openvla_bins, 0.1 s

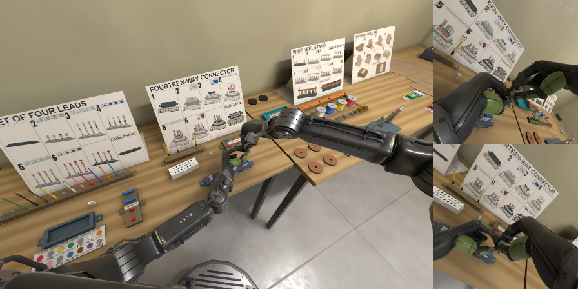R 114 1 646, -5 63 78, -46 -71 54, 2, tips 15 39 124, 24 56 125, 7 56 125, -10 43 56, -22 42 51. L 111 26 667, 84 -37 39, 54 65 -54, 0, tips 16 -41 124, 23 -54 125, 7 -52 125, -11 -43 56, -22 -42 51. Base. Head 6 49. Camera 1427, 0 -66 -75

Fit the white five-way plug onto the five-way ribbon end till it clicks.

128 128 128 128 128 128 0 128 128 128 128 128 128 128 128 128 128 128 128 128 128 128 128 128 128 128 128 128 0 128 128 128 128 128 128 128 128 128 128 128 128 128 128 128 128 128 128 128 128
